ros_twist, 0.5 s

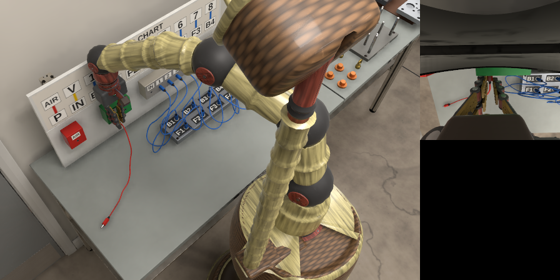R 598 316 163, -2 -1 -100, 26 -97 0, 12. Base. Camera -272 497 1287, 48 -30 -83, -50 -86 2

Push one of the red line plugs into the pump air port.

twist: {linear: {x: -0.005, y: -0.002, z: -0.006}, angular: {x: 0.00, y: 0.01, z: 0.00}}
gripper: {position: 0.000}
cmd_vel: {linear: {x: 0.000, y: 0.000}, angular: {z: 0.000}}
